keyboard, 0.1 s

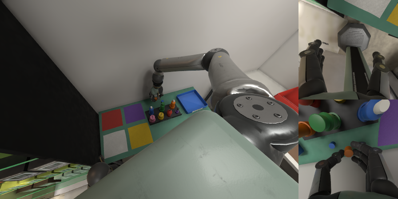R 52 714 517, -1 100 1, -98 -1 -18, 19, tips 0 -18 145, 23 15 146, 0 18 147, -23 15 146. L -184 705 2, 0 100 0, 83 0 55, 126, tips 0 76 145, 23 -74 147, 0 -74 147, -23 -74 147. Base. Camera 806, 0 82 58, 100 0 0

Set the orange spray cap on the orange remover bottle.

R> d2 r16 s1 x15
